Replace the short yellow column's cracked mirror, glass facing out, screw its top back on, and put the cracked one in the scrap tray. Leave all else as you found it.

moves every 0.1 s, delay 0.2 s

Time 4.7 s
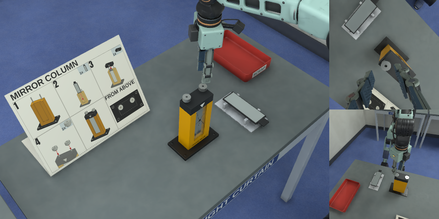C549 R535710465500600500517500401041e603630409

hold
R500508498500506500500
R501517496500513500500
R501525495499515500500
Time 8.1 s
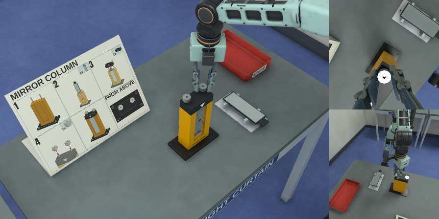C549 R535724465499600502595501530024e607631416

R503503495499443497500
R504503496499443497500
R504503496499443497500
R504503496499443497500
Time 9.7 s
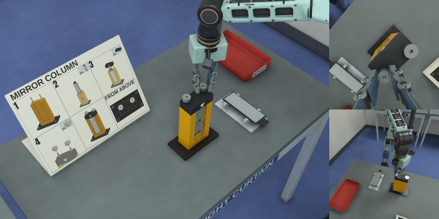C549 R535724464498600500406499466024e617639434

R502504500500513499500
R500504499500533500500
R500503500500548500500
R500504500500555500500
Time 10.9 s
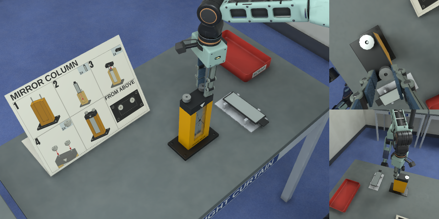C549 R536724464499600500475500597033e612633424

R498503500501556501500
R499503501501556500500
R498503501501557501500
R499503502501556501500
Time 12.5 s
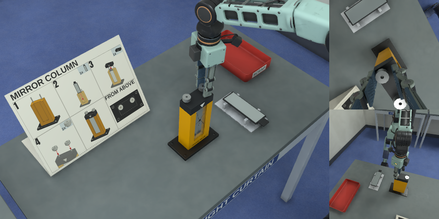C549 R536724464500600500537500407032e602632410

R501502496500450499500
R501502496500444499500e509499511
R501502495500443499500
R502502495499443499500
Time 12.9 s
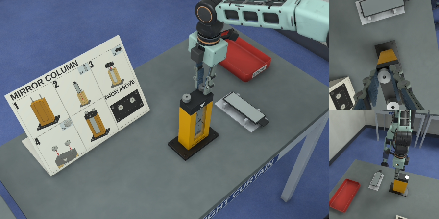C549 R535724465500600501580501440024e604631413

R502502495499442499500
R502502495499442498500
R503502495499442498500
R503502495499443498500
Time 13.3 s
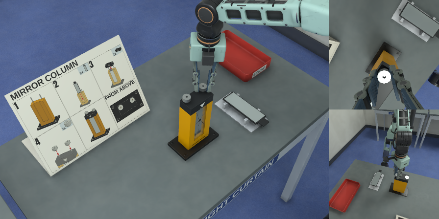C549 R535724465499600501598501519024e607631417

R503502496499443498500
R504502496500442498500
R504503496500443498500
R504503496500442497500
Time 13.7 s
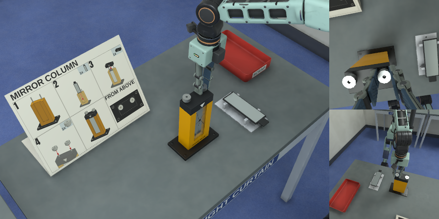C549 R534724464498600501543500590024e610632421

R504503497500442497500e506507513
R504503497500442497500e507507514
R504503498500443498500
R504503498500443498500
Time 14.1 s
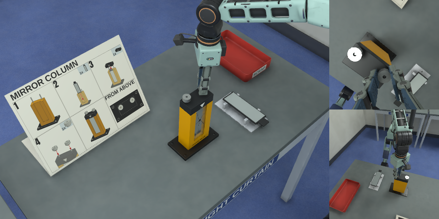C549 R534724464498600500471499596024e613634426

R504503498500443498500
R504503498500443498500
R504503499500442498500
R504504499500442498500
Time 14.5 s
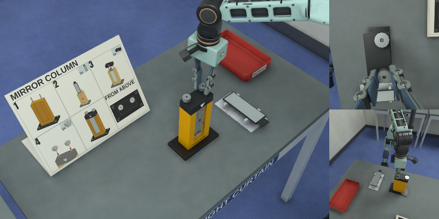C549 R534724464498600500406498534024e615636430

R504504499499445498500
R503504499499457498500
R503504499500472498500
R503504499500486498500
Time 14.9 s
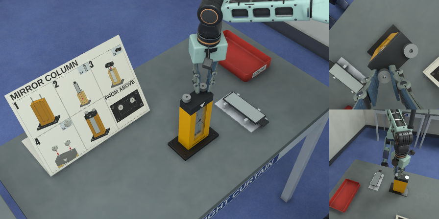C549 R535724464499600500406499466024e617639433

hold
hold
R500500500500500500500
hold
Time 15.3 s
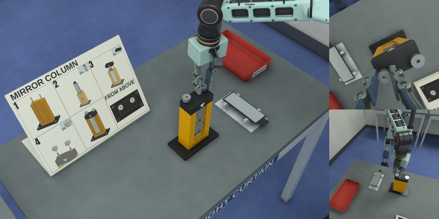C549 R535724464499600500413499450024e617639434

hold
hold
R500500500500500500500
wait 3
R500500500500501500510
R501502500499507499509
R502503499499517499500
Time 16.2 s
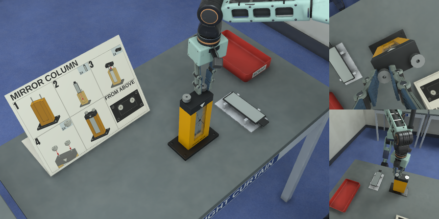C549 R535724464499600500413499451024e617639434

R501503499500533500500
R501503501500548500500
R500503502500555500500
R499503499500556500500
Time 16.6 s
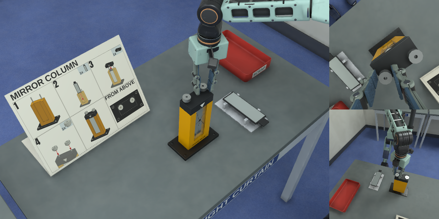C549 R535724463499600500401499485033e616637431

R499503498500556500500
R499503498500556501500
R499502499500556501500
R499502499500556500500
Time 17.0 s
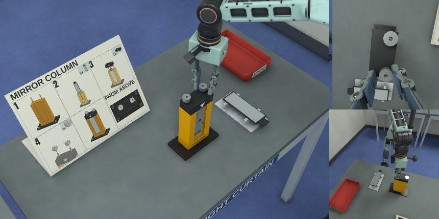C549 R535724464500600500422500563033e614634427

R499502499500556500500
R499502500501556501500
R499502500501556501500
R498502500500556500500
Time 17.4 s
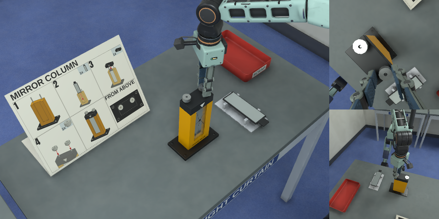C549 R536724463500600500495500600033e611632422

R498502500500555500500e494500493
R499502501500556500500
R499502502500556500500
R499502501500556500500
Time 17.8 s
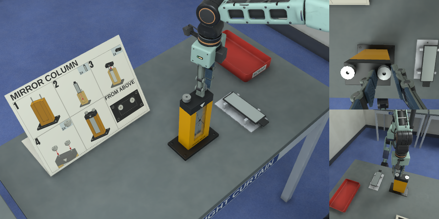C549 R535724463499600500570500571033e609631418

R499502501500556500500
R500502501500557500500
R499502499500556500500
R500501499501556500500
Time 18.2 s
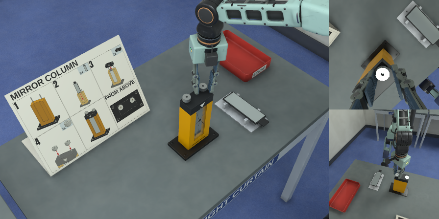C549 R536724464500600500600500495033e605632415

R500501500500555500500
R500501500500553500500
R500501500500541500500
R500501499500525500467
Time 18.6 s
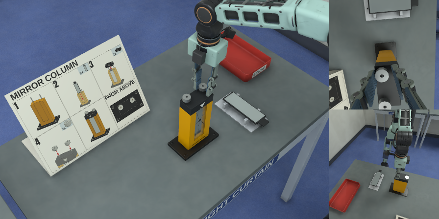C549 R535724464500600500564499423033e602632410

R500501500501504500500
R500501500501486500500
R500501498500466500500
R501501496500451499500
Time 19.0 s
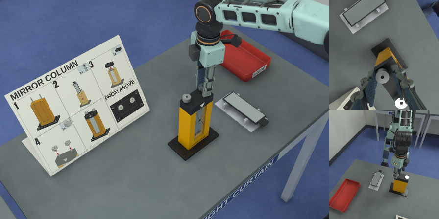C549 R535724464500600500542500409026e602632410

R501501496500444499500
R502501496499442499500
R502501496499443499500
R502501496499443499500
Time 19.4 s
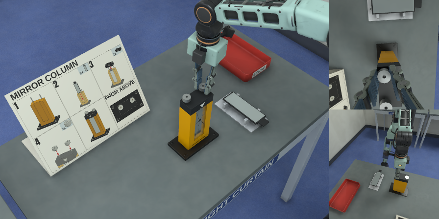C549 R535724464500600501594501467024e604631413

R502501496499442499500
R502501496500442498500e508502513
R503501496500443498500
R503502497499442498500
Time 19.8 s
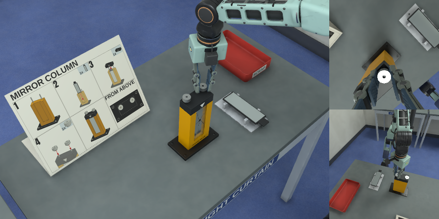C549 R535724464499600501592501538024e608631417

R503502497499442498500
R503502497500442498500
R503502497500442498500
R503502497500443498500
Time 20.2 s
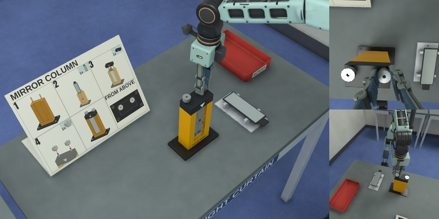C549 R535724464498600500533500594024e611632422

R503502498500442498500
R504502498500442498500
R504502498501442498500
R504502498501443498500
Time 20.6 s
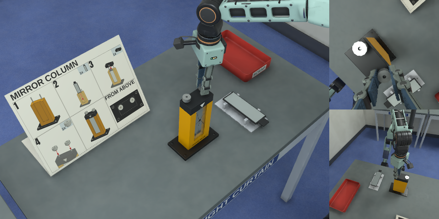C549 R535724464498600500452499588024e613634426

R503502498500443498500
R503503499500443498500e506508513
R503503499500443498500
R503503499499445498500
